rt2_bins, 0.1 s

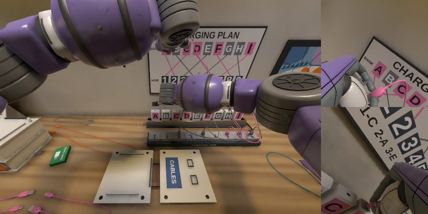R 696 -136 115, 15 -47 -87, 92 -26 30, 0, tips 8 45 122, 16 56 126, 7 45 63, -10 44 56. L 646 -69 402, 68 -60 -42, -67 -75 -1, 4, tips 17 -34 106, 19 -60 108, 6 -45 63, -10 -43 55. Base. Head 0 33. Camera 199 0 441, 84 0 -54, 0 -100 0

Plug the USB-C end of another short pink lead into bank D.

0 128 128 127 127 125 122 255 128 128 128 128 128 128 128 128 128 128 128 128 128 128 128 128 128 128 255 128 128 128 128 128 128 128 128 128 128 128 128 128 128 128 128 128
